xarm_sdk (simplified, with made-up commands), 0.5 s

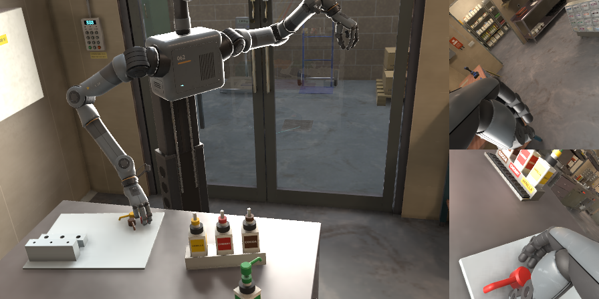R 240 -370 900, 0 1 -100, 99 -15 0, 45, tips 17 16 124, 26 77 125, 6 77 125, -13 40 67. L 426 538 1431, 0 0 -100, -90 -44 0, 5, tips 17 -36 124, 24 -57 125, 6 -57 125, -13 -40 67. Base. Camera 1709 -929 1906, -75 49 -43, 57 82 -7
right.set_servo_cartesian([240.3, -370.2, 900.3, -179.9, -0.4, 81.6])
right.set_gripper_position(395)
right.move_thumb(16.8, 16.0, 123.8)
right.move_index(26.3, 76.7, 124.5)
right.move_middle(5.6, 77.4, 124.6)
right.move_ring(-13.1, 40.1, 66.9)
left.set_servo_cartesian([426.3, 538.1, 1430.7, 179.9, 0.1, -64.1])
left.set_gripper_position(43)
left.move_thumb(17.1, -36.0, 123.6)
left.move_index(24.4, -57.4, 124.9)
left.move_middle(5.6, -57.3, 124.7)
left.move_ring(-13.1, -40.3, 66.7)
base.move(0.0, 0.0, 0.0)

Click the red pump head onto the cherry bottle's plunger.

right.set_servo_cartesian([240.4, -370.5, 900.4, -179.9, -0.4, 81.6])
right.set_gripper_position(245)
right.move_thumb(16.8, 25.4, 123.9)
right.move_index(25.9, 68.2, 124.5)
right.move_middle(5.6, 68.3, 124.6)
right.move_ring(-13.1, 40.1, 67.1)
left.set_servo_cartesian([426.6, 538.1, 1430.7, 179.9, 0.3, -64.1])
left.move_thumb(17.2, -36.0, 123.6)
left.move_index(24.4, -56.9, 124.8)
left.move_middle(5.6, -57.7, 124.9)
left.move_ring(-13.1, -40.6, 67.0)
